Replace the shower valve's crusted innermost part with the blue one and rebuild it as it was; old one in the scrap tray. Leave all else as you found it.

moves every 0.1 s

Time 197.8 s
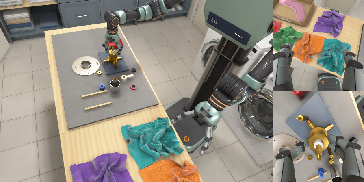C551 R473710497500600500595500470052t500465645i512534647m488533646e540657541 L556666334455582464438500578126t500575645i512426647m488426647e630670392

R502499500500557500500t500498500
R501499500500556500500
R501499500500556500500
R501498500500556500500
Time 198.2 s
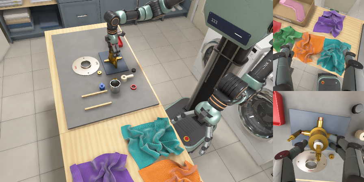C551 R473710497500600500552500415056t500463645i512536647m488536646e540657541 L557665334455581464438500578126t500575645i512426647m488426647e630670392

R501498500500555500500
R501498500500556501500
R502499500500556501500
R502499500500557500500
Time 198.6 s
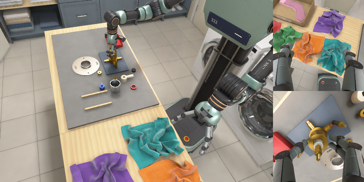C551 R473710497500600500466500406056t500463645i512536647m488536646e540657541 L556665334455581464438500578126t500575645i512426647m488426647e630670392

R501498500500556500500
R501498500500556500500
R502499500500556500500
R502499500500555500500
